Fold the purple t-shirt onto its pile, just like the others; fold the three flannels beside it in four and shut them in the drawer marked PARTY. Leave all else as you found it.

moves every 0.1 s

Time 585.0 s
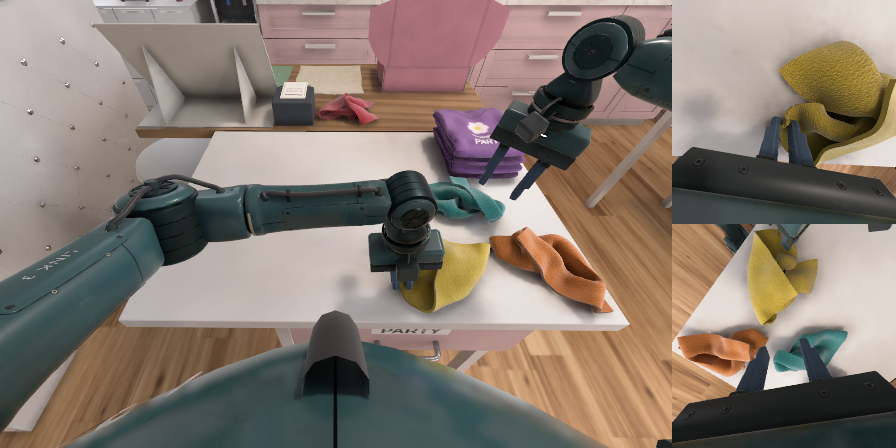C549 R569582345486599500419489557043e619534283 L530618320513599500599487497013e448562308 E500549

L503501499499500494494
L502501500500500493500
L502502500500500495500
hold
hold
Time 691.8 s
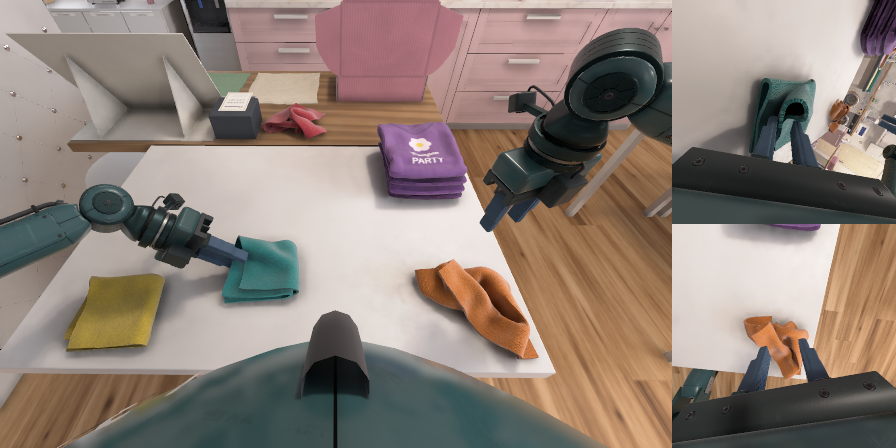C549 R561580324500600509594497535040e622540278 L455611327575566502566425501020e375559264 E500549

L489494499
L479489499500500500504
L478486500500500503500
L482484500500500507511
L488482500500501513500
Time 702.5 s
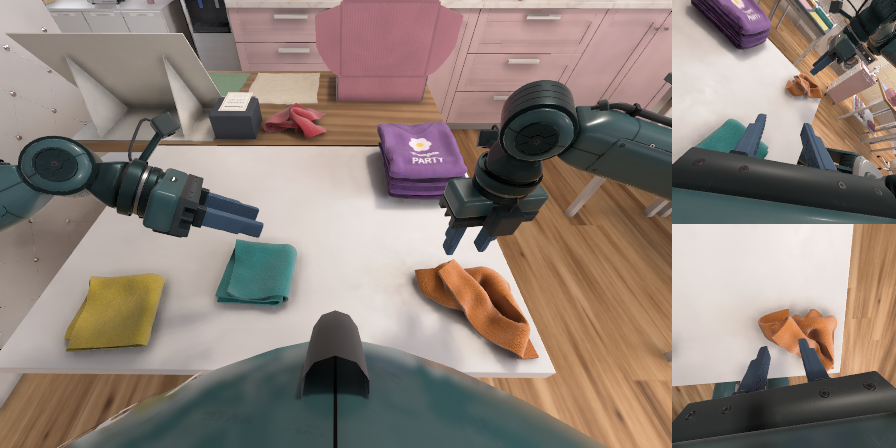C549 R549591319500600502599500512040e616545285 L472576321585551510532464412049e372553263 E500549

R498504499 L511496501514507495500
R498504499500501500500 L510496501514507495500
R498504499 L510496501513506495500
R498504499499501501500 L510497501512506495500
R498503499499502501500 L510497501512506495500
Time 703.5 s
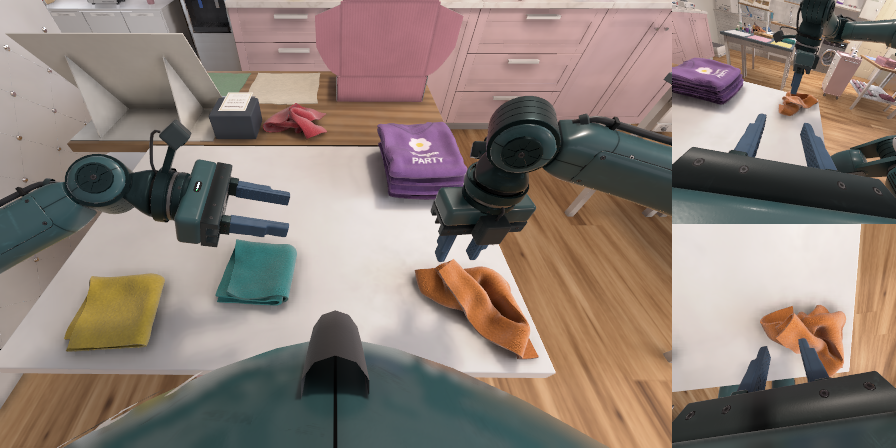C549 R547595318500600500600500507040e615547286 L482572322595531508507505400049e377564266 E500549

R499502500500501500500 L507499501508504497500
R499502500 L507500500508504497500
L506500500507503497500
L504500500
R500500499 L501500500501501500500
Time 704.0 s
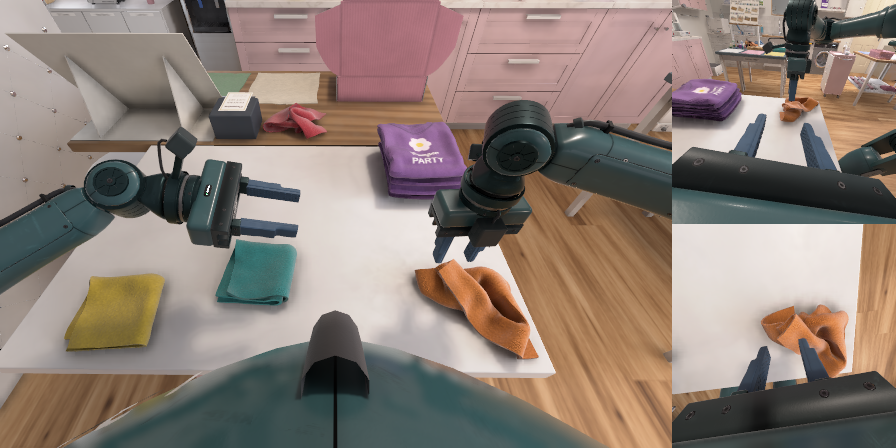C549 R546595318500600500600500506040e614548286 L486572322597525506501517401049e380568267 E500549

hold
R500500500
R500501500500501500497
R500506500500505499500
R499512500500508498500
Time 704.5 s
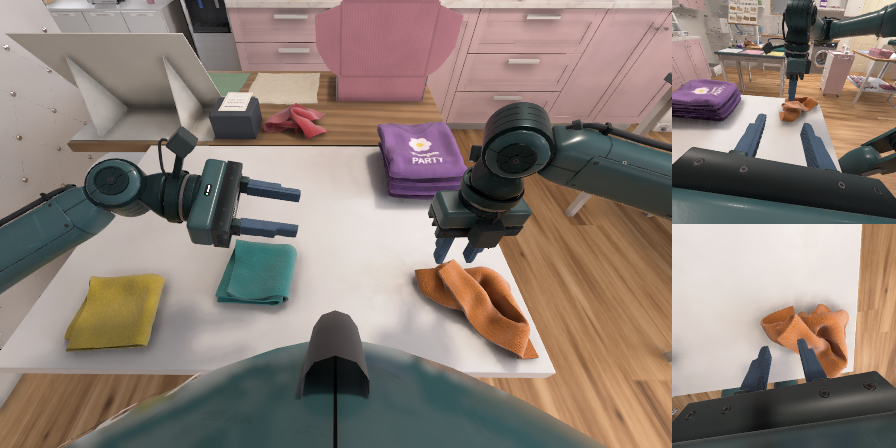C549 R546596318500600501600500505037e614548286 L486572322597526505501517402049e380568267 E500549

R499516500500506498500
R500517500
R500516500
R500513500
R500509500
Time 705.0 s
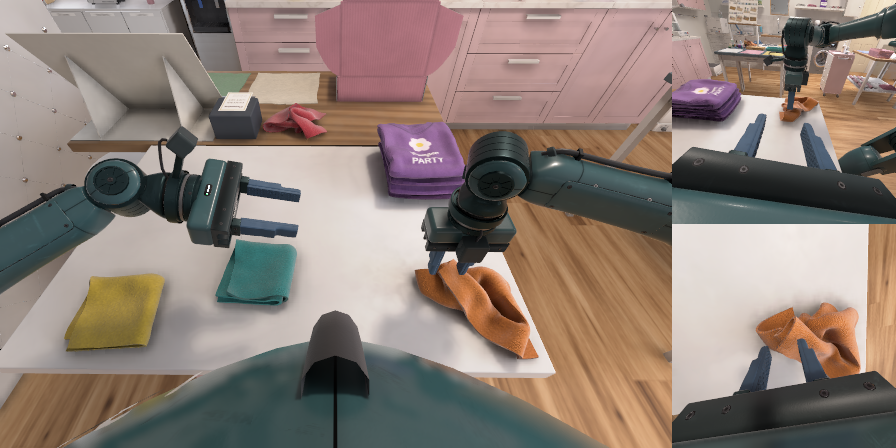C549 R546604318502600500600498498037e613552286 L486572322597526505501517402049e380568267 E500549

R500506500500500500496
R501503500
R502501500500500500494
R503500500
R503500500500500500495
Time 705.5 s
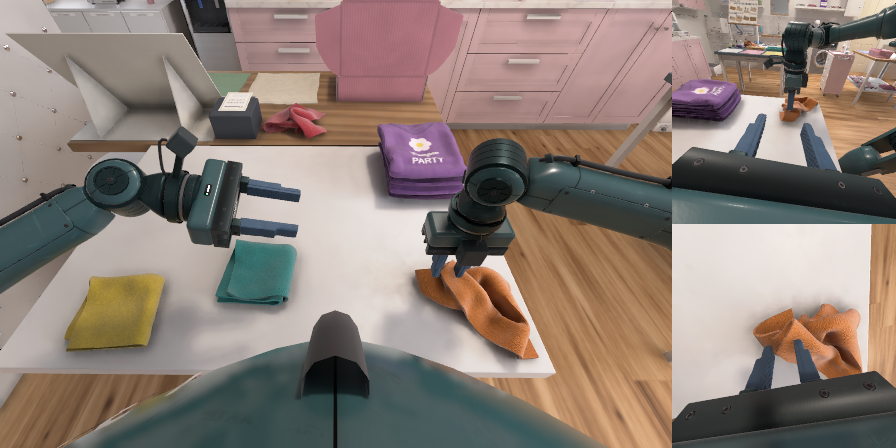C549 R547607318502600500600498498028e614553286 L486572322597526505501517402049e380568267 E500549

R503500500
R503500500500500499495
R503500500
R503500500500500499495
R503500500
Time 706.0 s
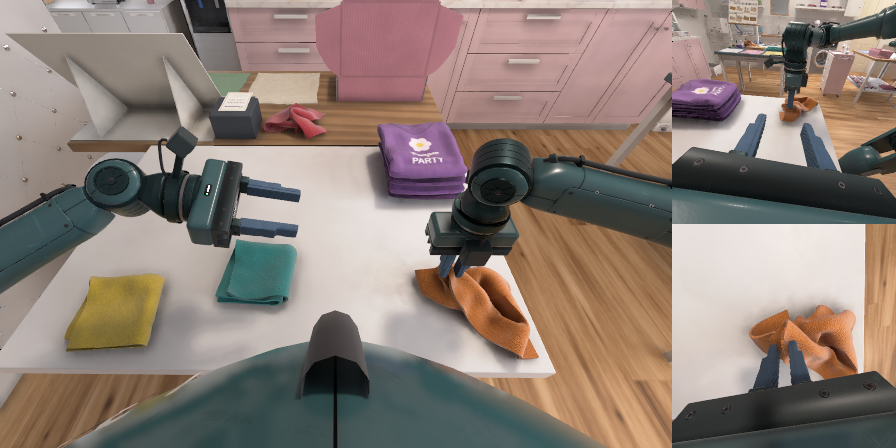C549 R549607318503600500600497498013e614552285 L486572322597526505501517402049e380568267 E500549

R503500500500500499493
R504500500500500498493
R505499500500500496500
hold
hold
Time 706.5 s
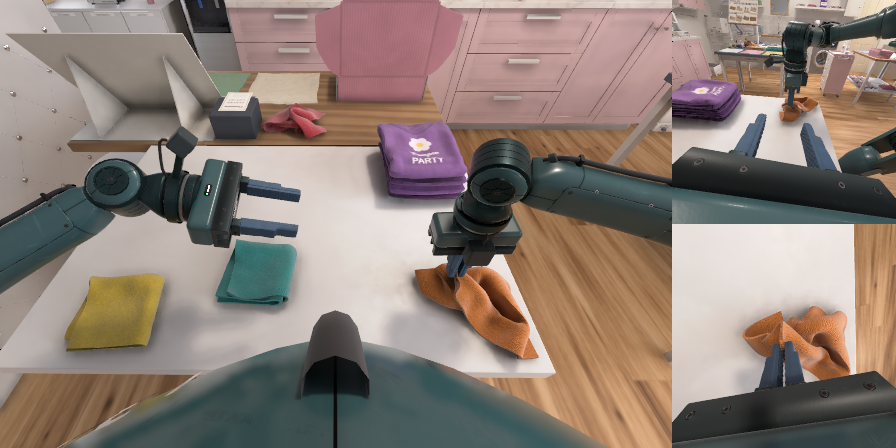C549 R550606318508600500600492498005e614552285 L486572322597526505501517402049e380568267 E500549

hold
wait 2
R500492500
R500483500
R500477501
R500475501
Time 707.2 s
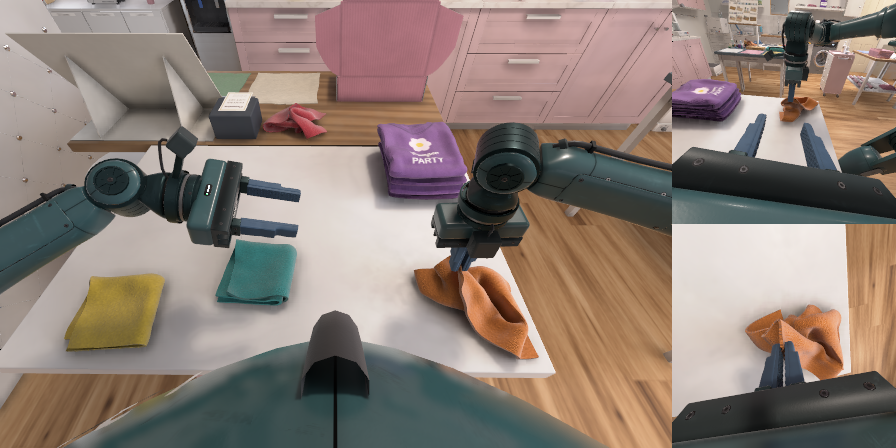C549 R550600318507600500600493498005e614550286 L486572322597526505501517402049e380568267 E500549

R500475501500498500500e501487503
R500474502501496501500
R499473503502492502500
R498473503503488504500
R497473503503487504500
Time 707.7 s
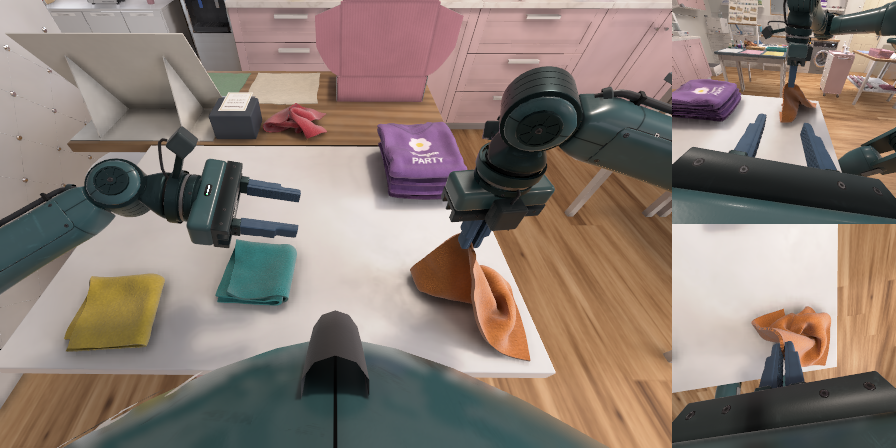C549 R550586320504600504600496509005e615543286 L486572322597526505501517402049e380568267 E500549

R495472503503486504500
R494472504504485505500
R494472503504484505500
R494472502505484504500
R494472502506484503500
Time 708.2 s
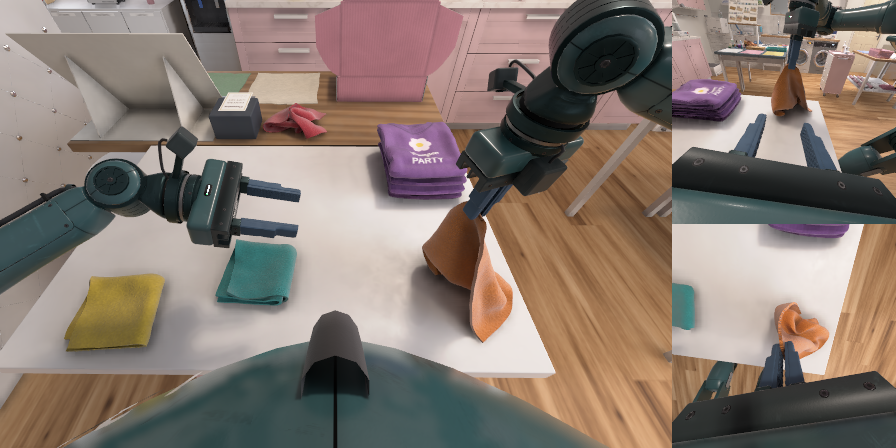C549 R547570321493599511593503537005e616538286 L486572322597526505501517402049e380568267 E500549

R494473502507483502500
R493474502507483502500
R493474502506483502500
R493474502507482502500
R492474502507482502500e500490500
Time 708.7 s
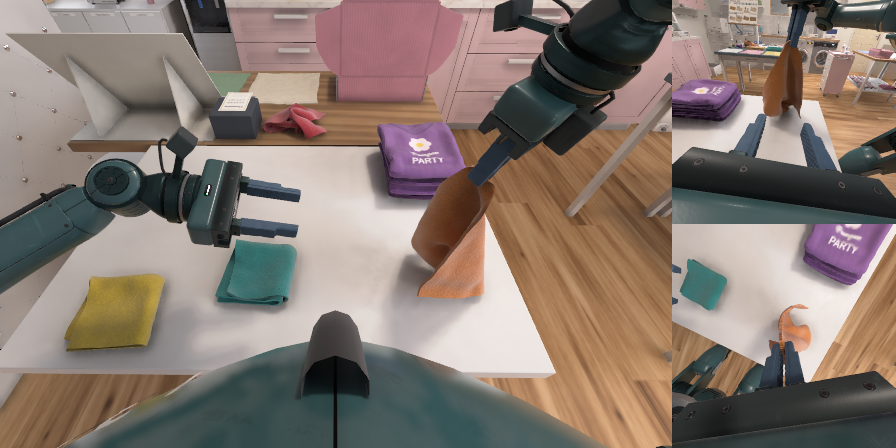C549 R543555322483597520576500565005e616534287 L486572322597526505501517402049e380568267 E500549

R492475501507483502500
R492475501507483502500
R492475501507483502500
R493476501508484501500
R493476501509484501500
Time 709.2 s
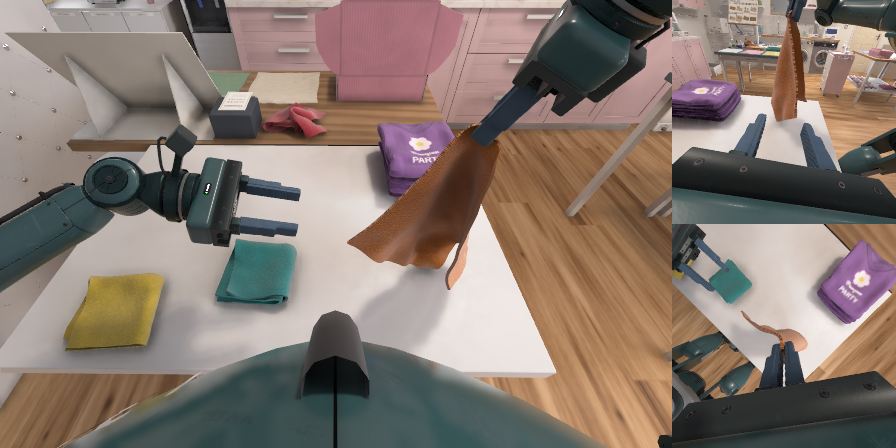C549 R539541323473593526552491585005e615529288 L486572322597526505501517402049e380568267 E500549

R493476500510485501500
R493478501510486501500
R493479501509486501500
R494480501508487501500
R494481500508488501500
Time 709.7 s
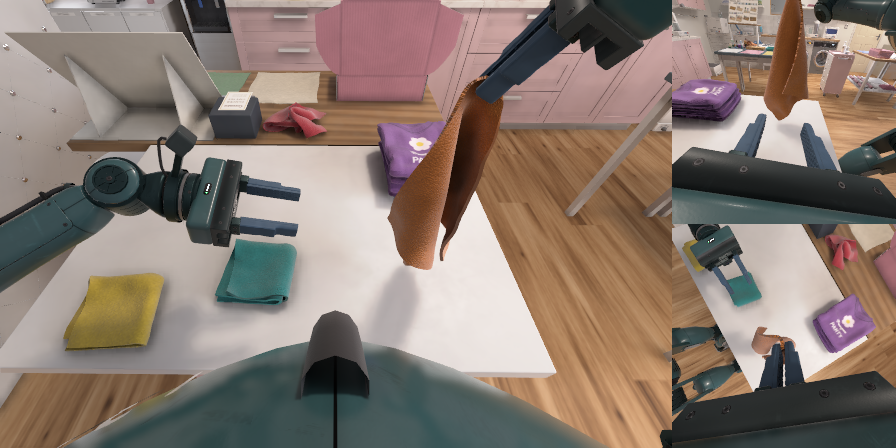C549 R535529323463587533527476593005e613527289 L486572322597526505501517402049e380568267 E500549

R494482500508488501500
R494483500507489501500
R495484500507489501500
R495486500506490501500
R495486501506491501500
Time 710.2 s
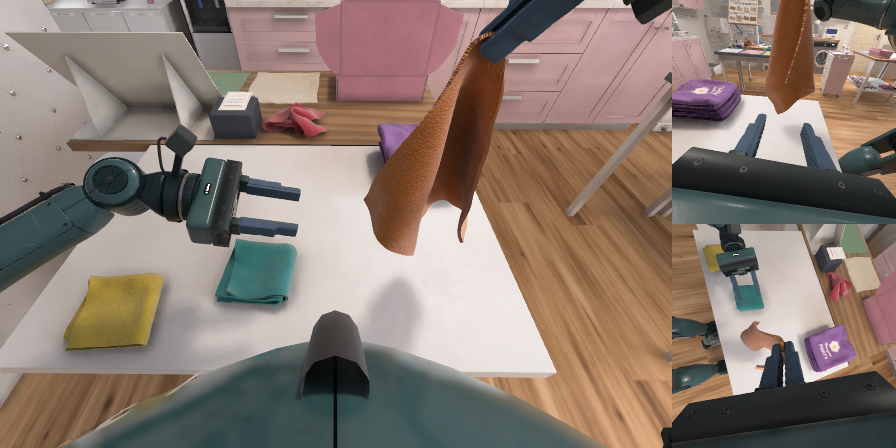C549 R532520323454581536508464593005e612525290 L486572322597526505501517402049e380568267 E500549

R496488501506492501500
R497490500505493500500
R498494500
R499498500
hold
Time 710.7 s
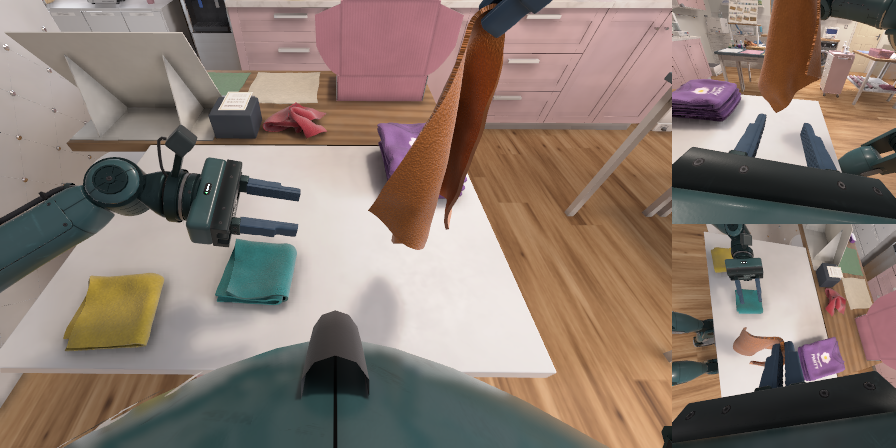C549 R531515324450579536500458591005e611524291 L486572322597526505501517402049e380568267 E500549

hold
hold
hold
hold
hold
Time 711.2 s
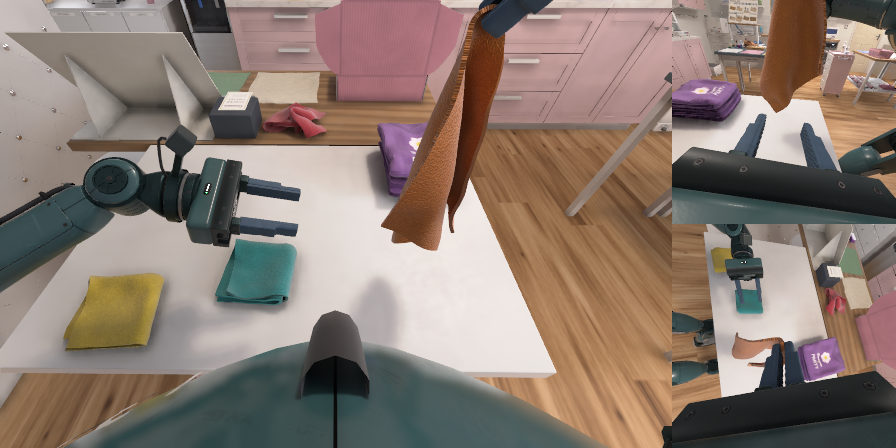C549 R531515324450579536500458591005e611524291 L486572322597526505501517402049e380568267 E500549

hold
hold
hold
hold
hold
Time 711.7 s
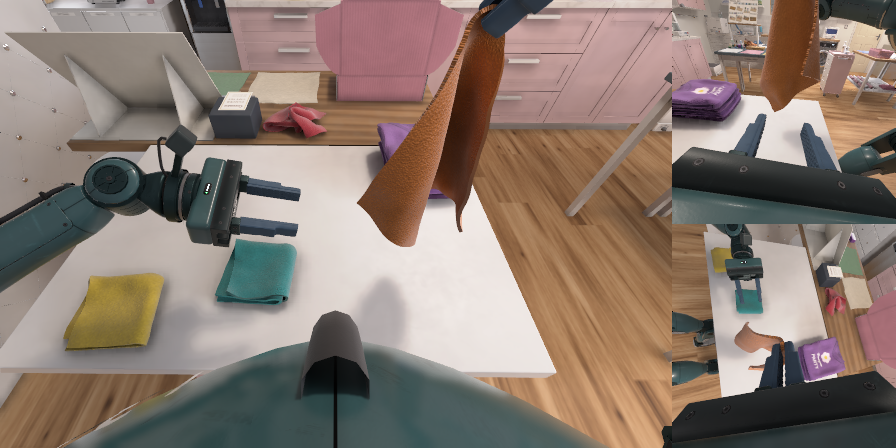C549 R531515324450579536500458591005e611524291 L486572322597526505501517402049e380568267 E500549

hold
hold
hold
hold
hold
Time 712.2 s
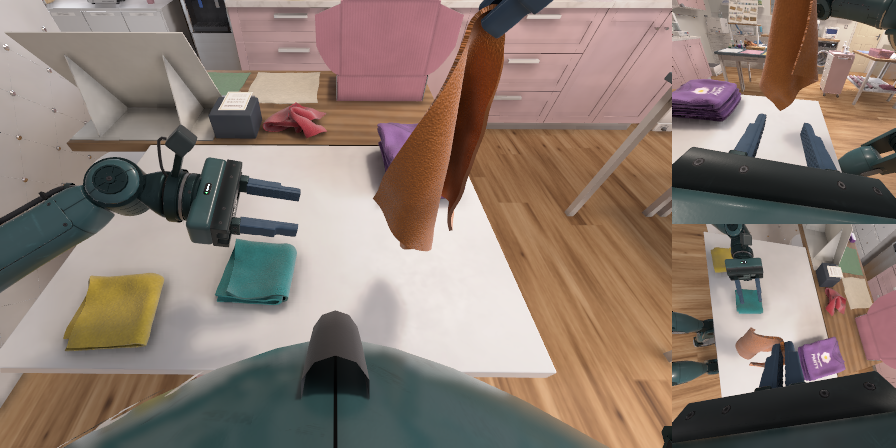C549 R531515324450579536500458591005e611524291 L486572322597526505501517402049e380568267 E500549

hold
hold
hold
hold
hold
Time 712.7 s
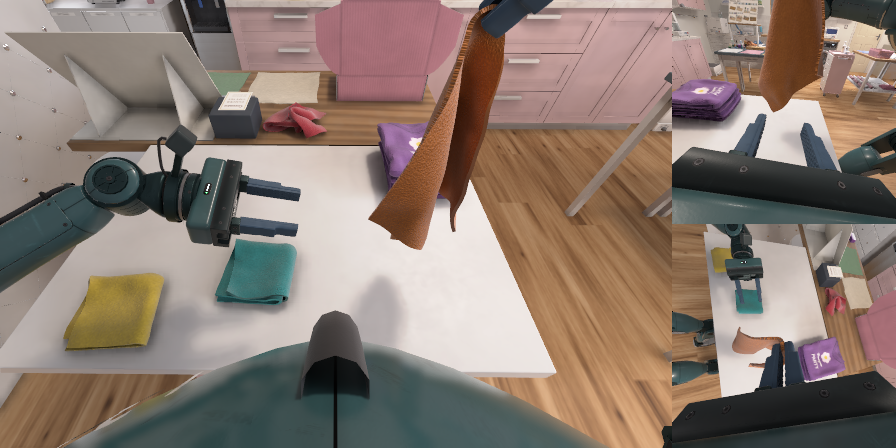C549 R531515324450579536500458591005e611524291 L486572322597526505501517402049e380568267 E500549

hold
hold
hold
hold
hold
